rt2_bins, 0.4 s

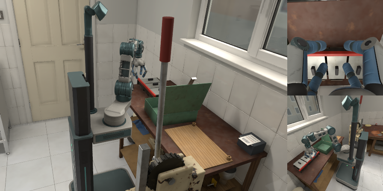R 402 410 199, 11 1 -99, 72 69 8, 60, tips 0 -39 158, 40 0 158, 0 40 158, -39 0 157. Base. Camera -342 -1219 915, 39 80 -45, 91 -41 8

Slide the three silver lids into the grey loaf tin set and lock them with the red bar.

1 128 128 128 128 128 128 160 128 128 128 128 128 128 128 128 128 128 128 128 128 128 128
